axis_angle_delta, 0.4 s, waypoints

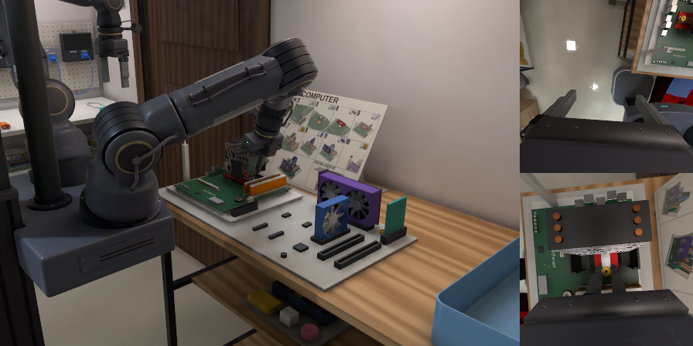R 531 -22 843, 0 37 -93, 100 -2 0, 15. L 315 348 1073, 0 0 -100, 0 -100 0, 110. Base. Camera -345 -1014 1315, 63 70 -34, 74 -67 0

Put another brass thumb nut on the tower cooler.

right position: 0.0 0.0 -0.2; gripper: 0.0
left position: 0.0 0.0 0.0; rotation: 0.46 -0.89 0.00 0.1
base: 0.0 0.0 0.0
